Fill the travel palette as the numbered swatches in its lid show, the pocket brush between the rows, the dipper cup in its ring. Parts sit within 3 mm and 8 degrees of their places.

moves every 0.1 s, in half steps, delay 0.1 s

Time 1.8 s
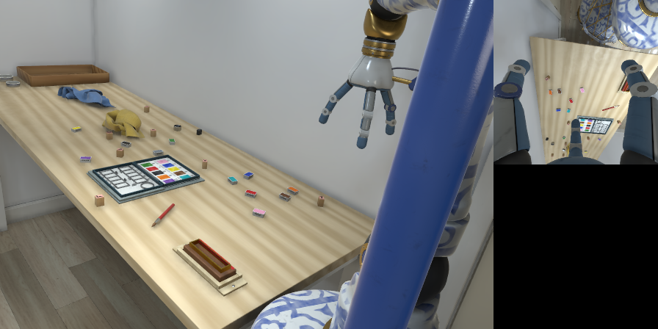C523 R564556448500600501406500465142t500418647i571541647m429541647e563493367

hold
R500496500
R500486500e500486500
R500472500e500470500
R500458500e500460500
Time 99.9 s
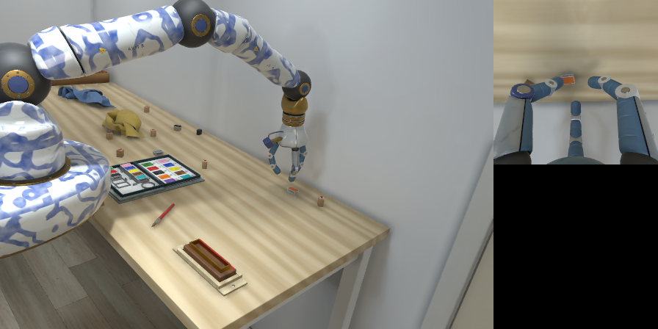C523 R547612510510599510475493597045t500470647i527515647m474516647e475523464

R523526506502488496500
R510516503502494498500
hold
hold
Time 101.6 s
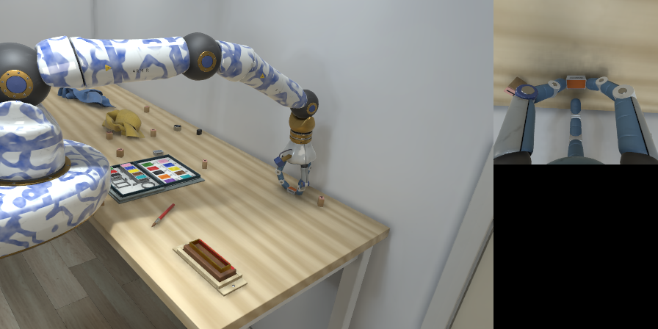C523 R551622511511599511469492595033t500475646i522513646m479512646e478534464

R500498500i498497499
R498484500500504500500
R494468499500508500500
R477454496500514500500
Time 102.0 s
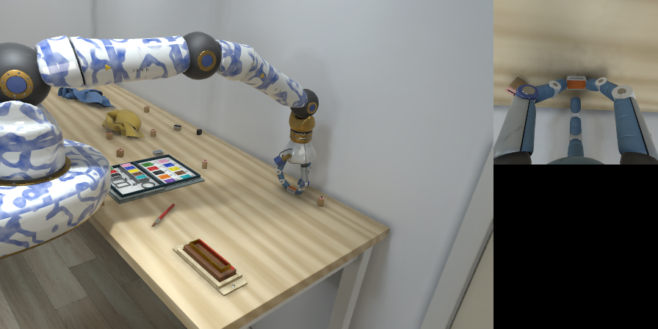C523 R551620511511599511471492595031t500476646i521513647m481510646e477530464

R455452495500524500500
R427462490500532500500e451394515
R404474484498536502500
R396486483498540502500
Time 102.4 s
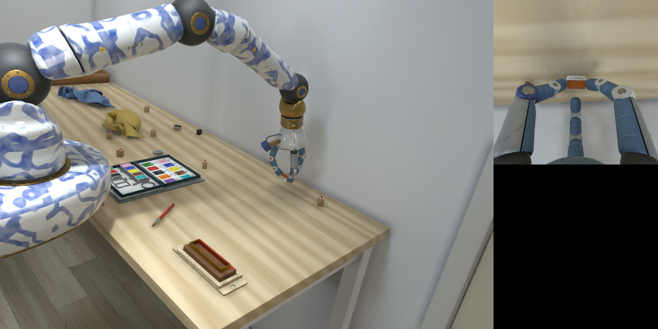C523 R539611509514599510490492599031t500476647i521513646m481510646e467508467

R394496483498540502500
R391500481498540502500
R392500483498540500500
R392500483498540500500
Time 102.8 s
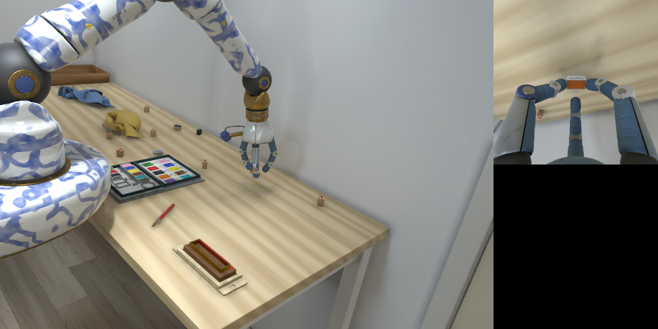C523 R515610505516599506521491597031t500476647i521513646m481510646e452493470

R392500483498540502500
R394498483498540502500
R394498483498540502500
R392500483498542500500
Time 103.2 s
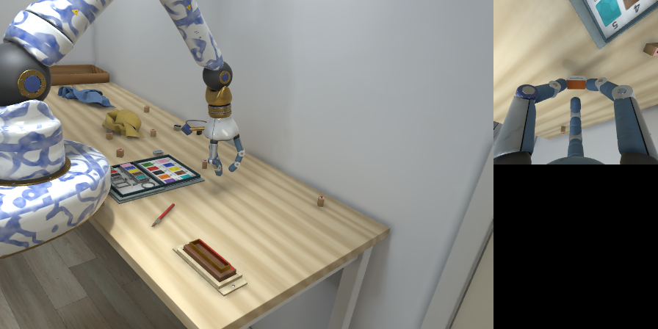C523 R492610501516599501549491586031t500476647i521513646m481510646e436485474

R394500483496542500500
R394500485498540502500
R394500483498540502500
R394500483498540500500
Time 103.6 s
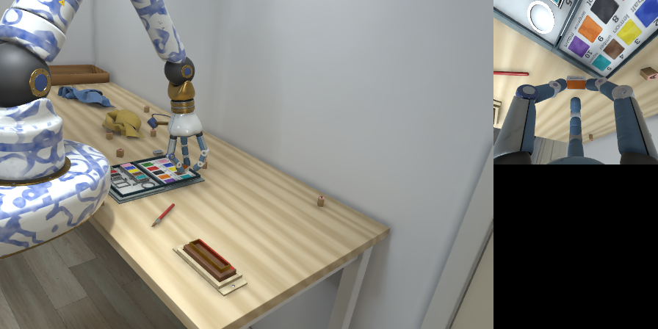C523 R468610497515599496574491567031t500476647i521513646m481510646e419480476

R396500485498540500500e416492505
R396500485498540500500
R400502484498538500500
R414508485500532500500
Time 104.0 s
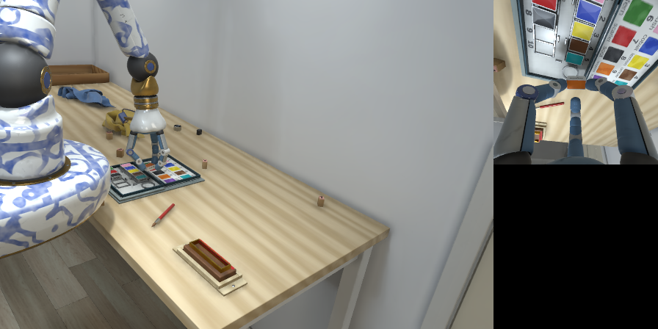C523 R444610493513599491591492542031t500476647i521513646m481510646e401479475

R430516487500528500500
R455524493500520502500
R478528498500512502500
R494518499
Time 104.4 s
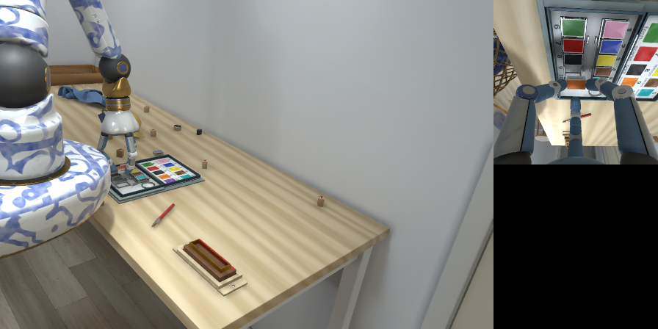C523 R431615491511599489597492524031t500476647i521513646m481510646e395481477

hold
hold
hold
R498506500
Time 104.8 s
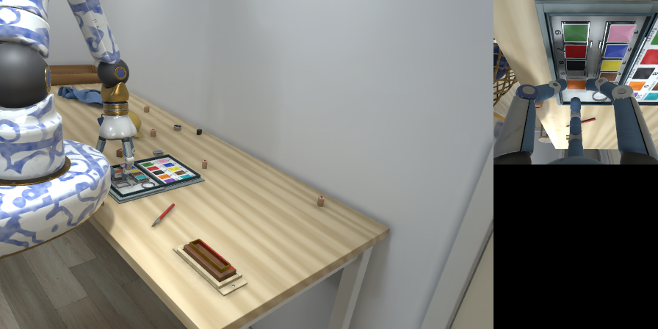C523 R431616490511599489597492523031t500476647i521513646m481510646e396481478

R498512500500498500500
R498514500
R500514498
R500512498
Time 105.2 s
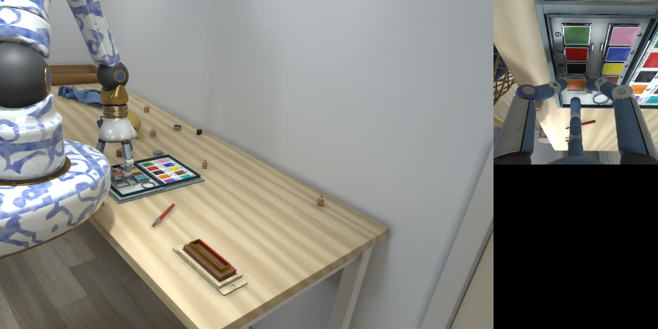C523 R430619490511599489597492524031t500476647i521513646m481510646e397483480

R500506500
R500502500
hold
R500500500
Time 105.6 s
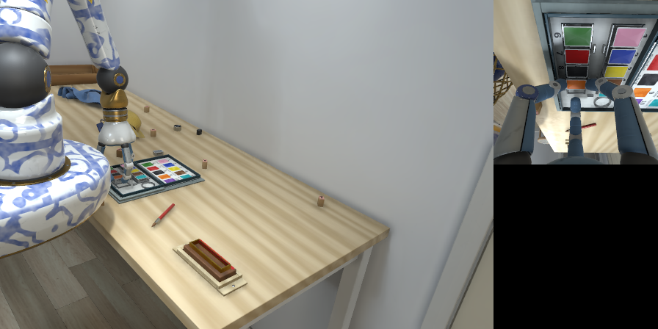C523 R431620490511599489597492524031t500476647i521513646m481510646e397484481

hold
Ri499497500
Rt500501500i500499500
R502500500t500499500i501500500
Rt500498500i501501500m499501500
Rt500498500i502501500m498501500
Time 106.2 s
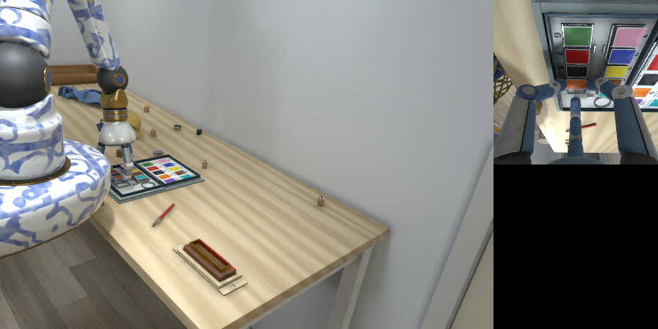C523 R431620490511599489597492524032t500475647i522513646m481510646e397484481

Rt500498500i503502500m497502500
Rt500498500
Ri504502500m498501500
Rt500498500i503502501
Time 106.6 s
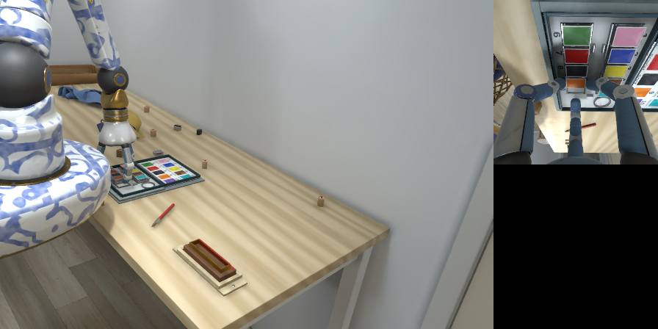C523 R431620490511599489597492524037t500473646i523514646m478512646e397484481

Rt500498500i503502501
Ri503502501
Rt500497500
Ri504503501
R500498500
R500486500
R498472502500502500500t500496501i503502501m497502500
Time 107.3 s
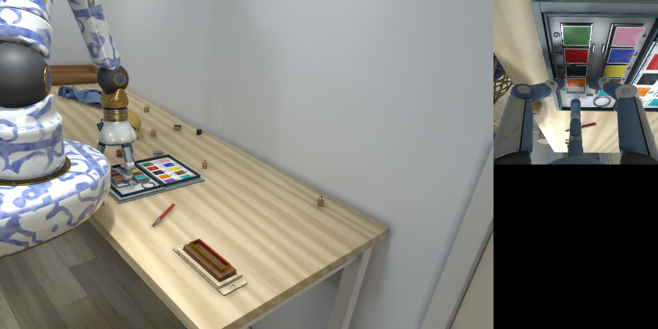C523 R431619490511599489597492524041t500471646i527517647m478512646e397483480

R485462512502510502500t500498500i500499500m496502500
R470462525502518504500t500499500
R452470541504522504500t500501500m498502500
R439482555506526503500
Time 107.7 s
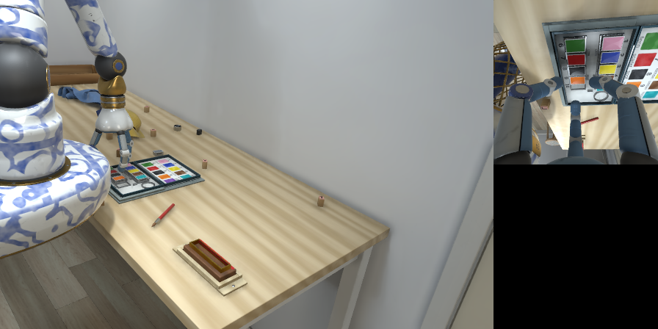C523 R424611496507599490599494512045t500469646i527516647m474514646e391479474

R430492562509530505500i499499500
R428498562509530505500
R430502560509530505500
R434504557508528503500
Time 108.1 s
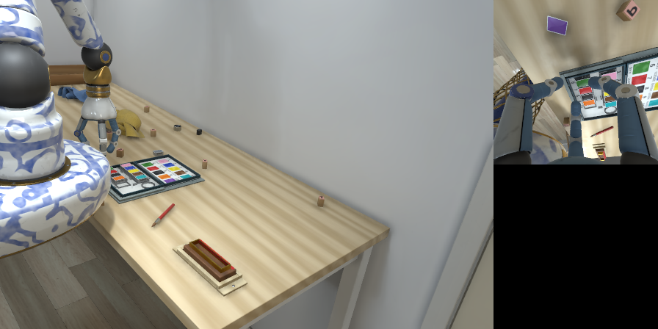C523 R408610509502600495599497489045t500470646i526515647m474515646e382481474

R443512550508524503500e463522508
R454520539506520503500
R472524525504514502500
R487524511504508502500
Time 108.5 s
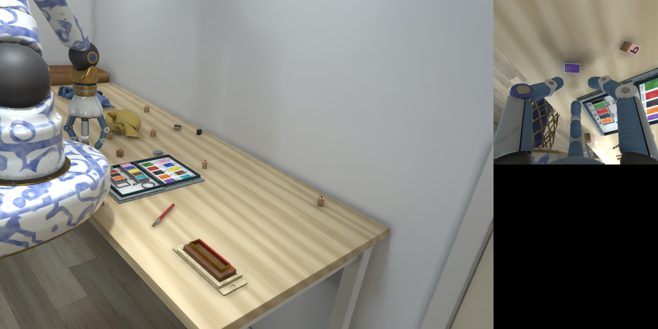C523 R398614518500600498597499474045t500470646i526515647m474515646e375487476

R496514504
hold
hold
R500500498
R500502498500502500500
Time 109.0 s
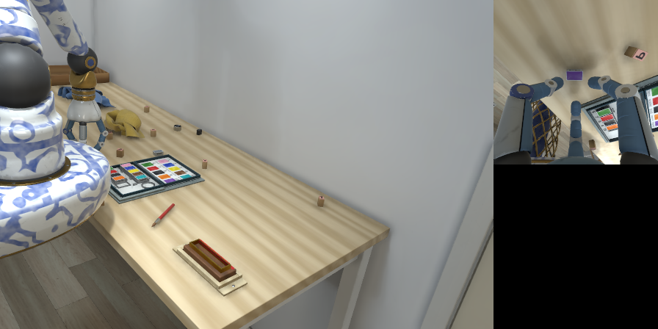C523 R397616519500600500596500473045t500470646i526515647m474515646e375488477

R498510500
R496520502500502500500
R498526500
R498526500t500502500i497498500m501499500
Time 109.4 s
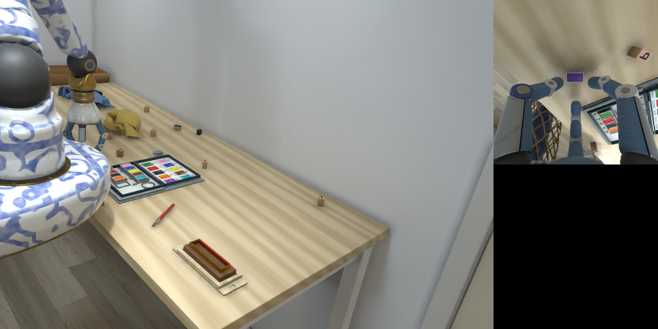C523 R397619519500600500596500471045t500470646i526515647m474515646e375490480

R500520500t500505500i495497500m503498500
R500510500502500500500
Rt500505500i496498500m503498500
R500500498m503498500
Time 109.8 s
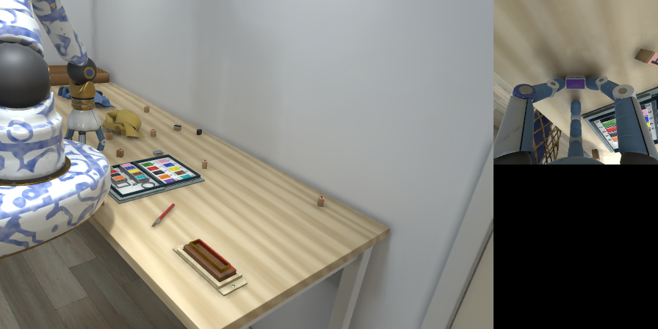C523 R397623519500600500596500471037t500474646i522513647m476514646e376492481

Rt500502499i497498498
R500500500t500501499i497497498
R500498500t500502499i496496498m502499499
R502484500500498500500i497497499
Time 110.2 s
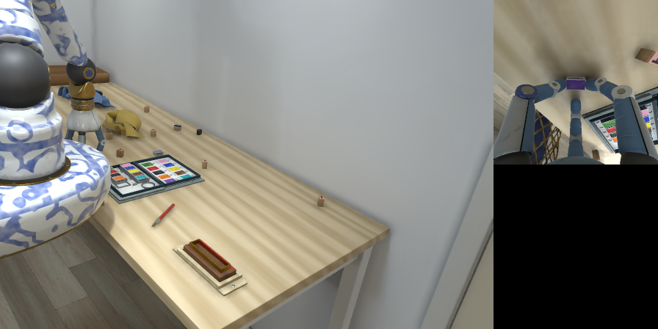C523 R397623519500600500596500471033t500475646i520513646m479512646e376491481

R504466496500496500500
R516454484500490500500
R533450470500482500500
R556460454498476500500
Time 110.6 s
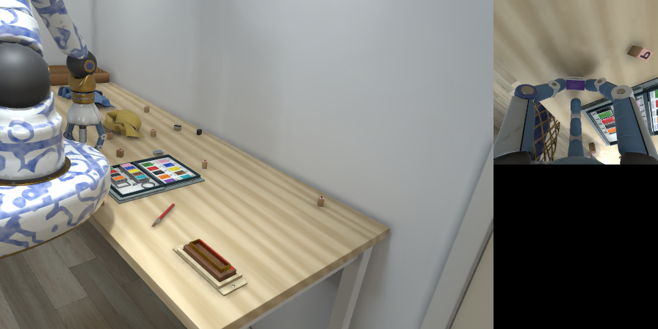C523 R399615516500600501597500477032t500475646i520513646m480512645e379484475

R570472438498474500500
R577486432500472500500i498496499
R581496429500472500500
R581500429498472500500
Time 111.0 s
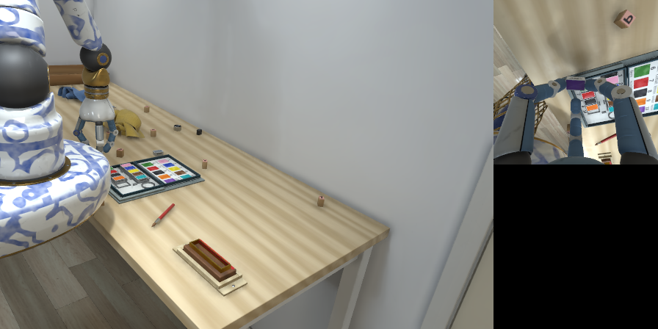C523 R415610503500600501600500497032t500475646i520512646m480512645e394476471

R577502432498472500500
R566510441498476500500
R552520454500480498500
R533528470500486498500
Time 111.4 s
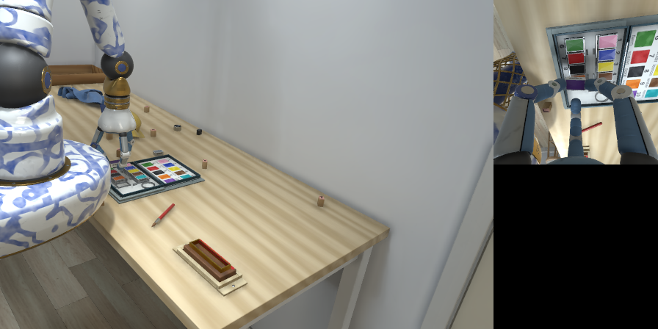C523 R431612489500600501599500516032t500475646i520512646m480512645e410474469

R516528484498492500500
R505518493
hold
hold
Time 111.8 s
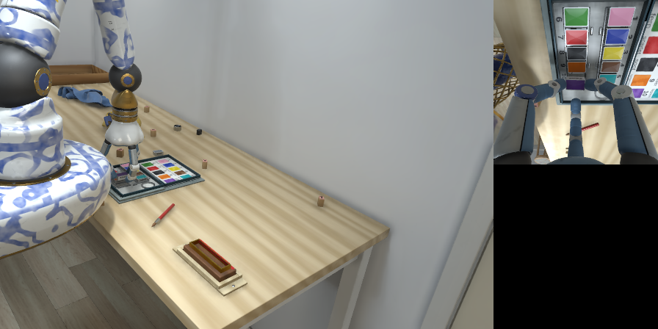C523 R434617486500600500598500522032t500475646i520512646m480512645e416477471

hold
R502508502500496500500
R502516502502494500500
R502518502502496500500
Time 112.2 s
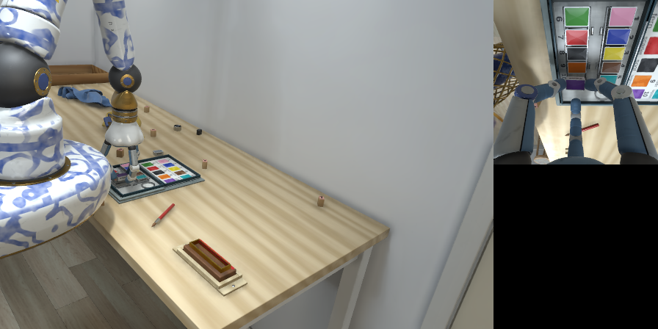C523 R435618486500600500597500523032t500475646i520512646m480512645e418478472

R502514500
R500510500
R500508500
hold
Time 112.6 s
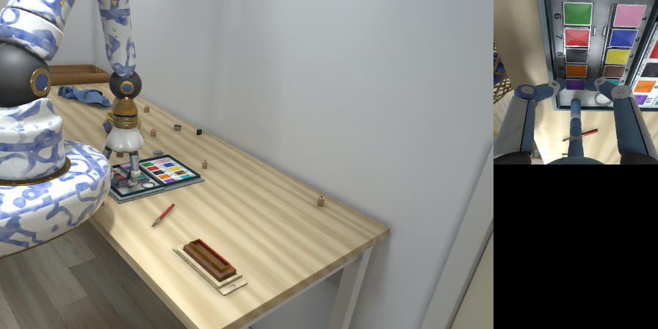C523 R435621486500600500597500525032t500475646i520512646m480512645e421479474

hold
hold
Rt500502500i499498500
Rt500501500i499500500
R502500500t500499500i501500500m499501500
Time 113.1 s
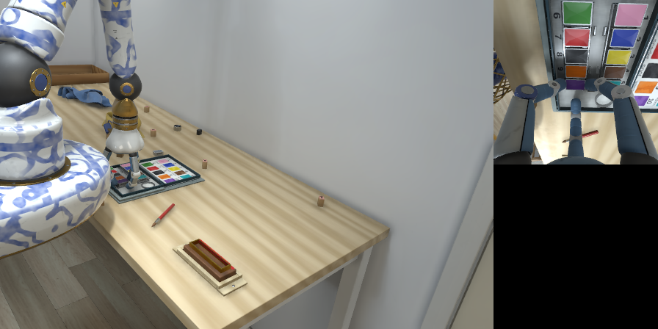C523 R435621486500600501597500525033t500475647i521512647m480512645e422480474

Rt500498500i501501500m498501500
Rt500498500i502500500
hold
Rt500498500
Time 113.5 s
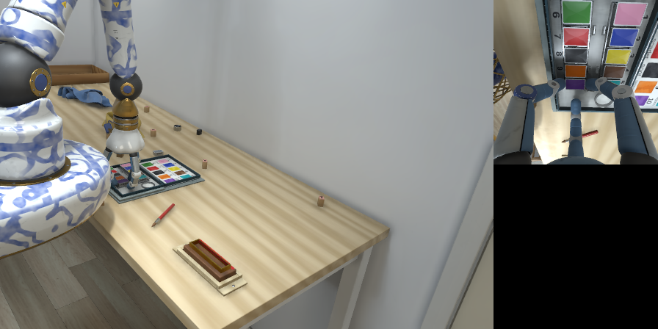C523 R435621486500600501597500525035t500474646i522513647m479513645e422480474

hold
Rt500498500
Rt500498500
hold
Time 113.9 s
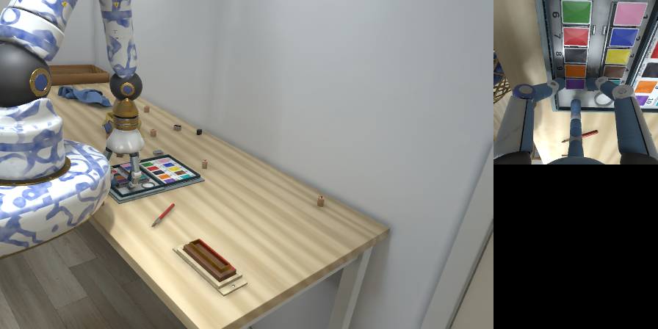C523 R435621487500600501597500525036t500473646i523513647m478513645e422480474

hold
R500494498t500498501
R500486498
R500478500i501501499
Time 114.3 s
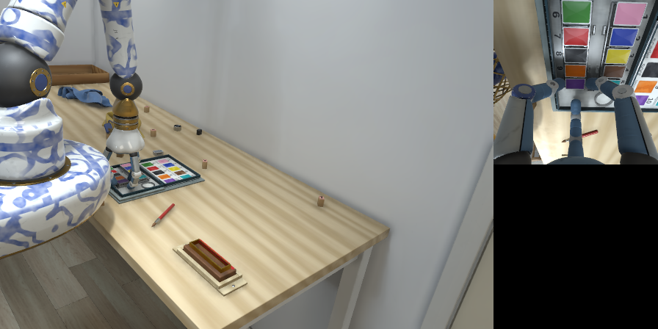C523 R435620486500600501597500525037t500472646i523513647m478513645e420479473

R500470500t500501500i501501500m499501501e459484488
R500466500t500501500m498501501e454482485
R500466500e464482480
R500472500498500500500i501500500e474486481
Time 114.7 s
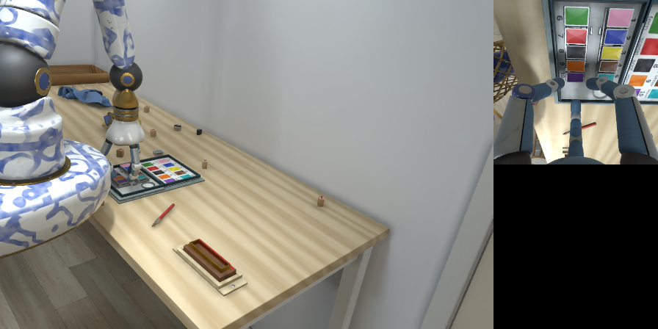C523 R435614486500600501597500525039t500472647i524514647m477513646e412474469

R500480500e482490486
R500490500
hold
hold
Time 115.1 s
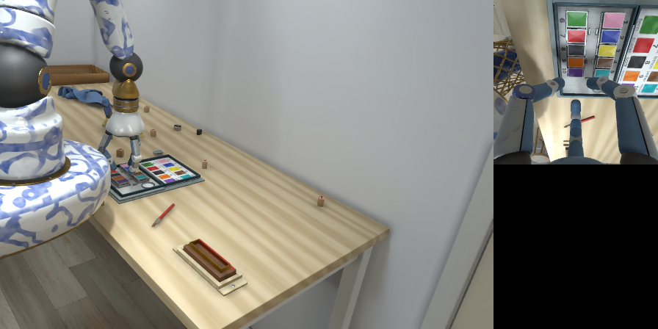C523 R435610486500600500597500525039t500472647i524514647m477514646e410473467

hold
B500504500
B501510500
B502517500
B503524500
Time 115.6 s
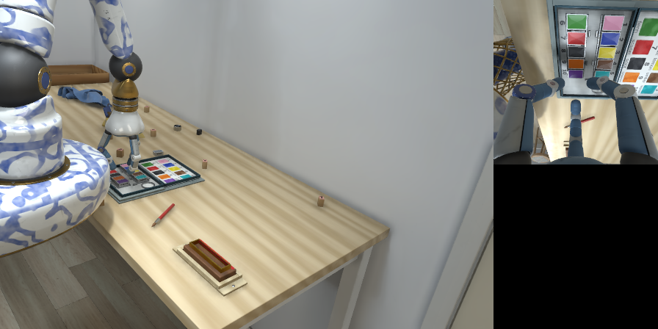C523 R433610488500600500597500525040t500472647i524514647m477514646e408473470

B504530500
B505536500
B505541500
B505546500
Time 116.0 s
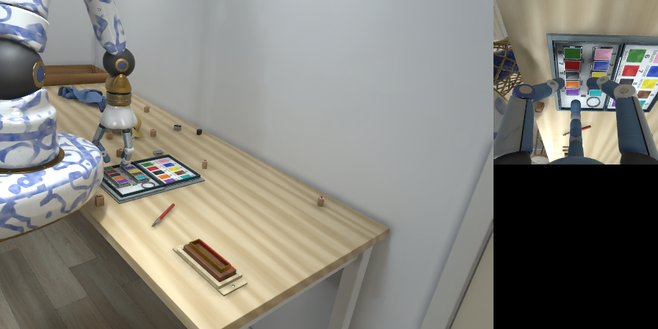C523 R425610500500600500597500525040t500472647i524514647m477514646e399473483

B506548500
B507551500
B507553500
B506554500
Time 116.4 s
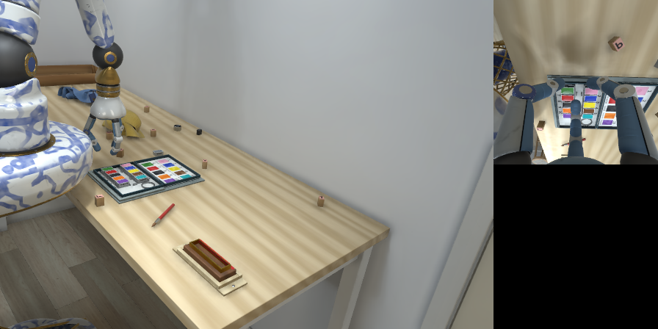C523 R413610518500600500597500525040t500472647i524514647m477514646e386473501

B506553500
B506551500
B506548500
B506545499
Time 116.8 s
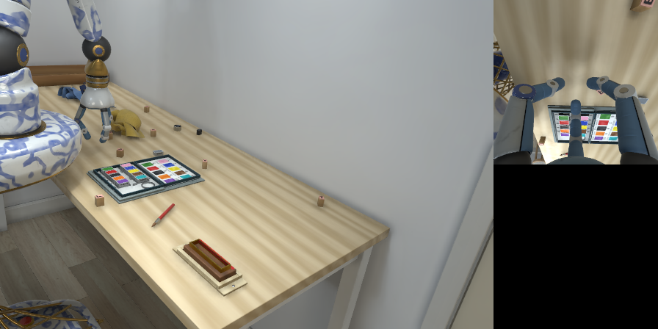C523 R399610537500600500597500525040t500472647i524514647m477514646e373473520

B506542499
B505537500
B503531501
B502524500
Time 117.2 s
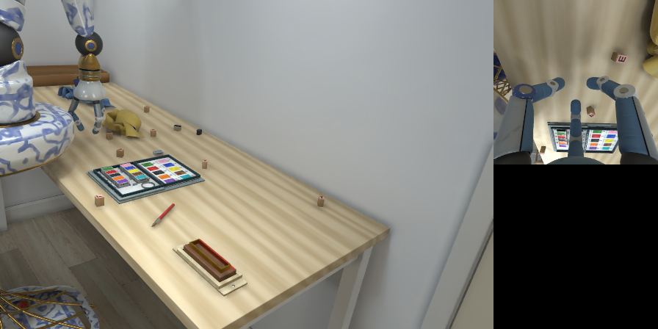C523 R389610552500600500597500525040t500472647i524514647m477514646e363473534

B502517500
B502510500
hold
hold
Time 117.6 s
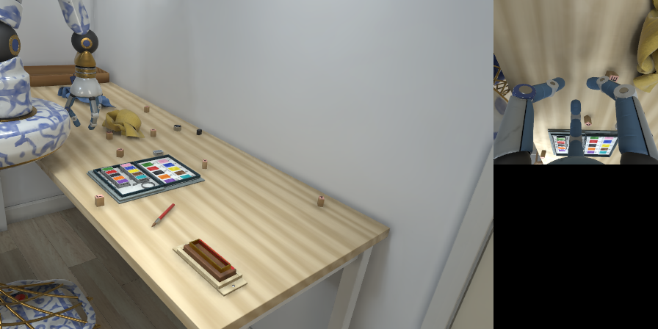C523 R385610557500600500597500525040t500472647i524514647m477514646e361473538

hold
hold
hold
Rt500496501i503502501m496502501
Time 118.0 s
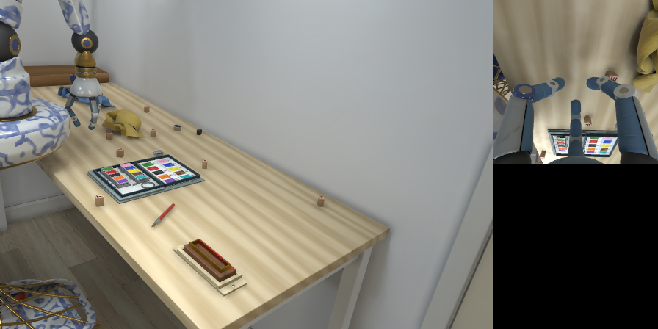C523 R386610557500600500597500525040t500472647i524514647m477514646e361473538

Rt500483504i515509504m484509504
Rt500468504i532518504m468519504
Rt500454500i539523500m460523500
Rt500465497i533519496m466519496
